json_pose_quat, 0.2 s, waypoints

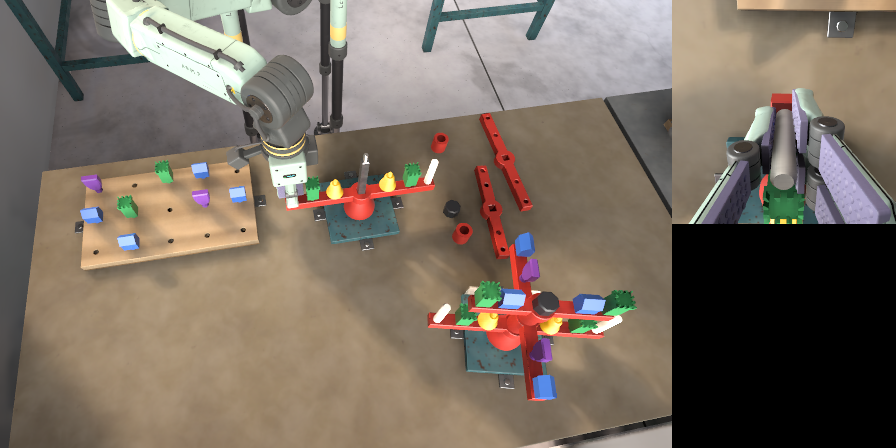R 716 -29 92, 1 1 -100, -100 -5 -1, 11. Camera 1126 -23 776, -45 8 -89, 13 99 2
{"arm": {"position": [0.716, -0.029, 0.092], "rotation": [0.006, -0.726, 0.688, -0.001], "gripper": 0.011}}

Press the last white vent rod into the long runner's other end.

{"arm": {"position": [0.716, -0.030, 0.092], "rotation": [0.006, -0.726, 0.688, 0.000], "gripper": 0.000}}
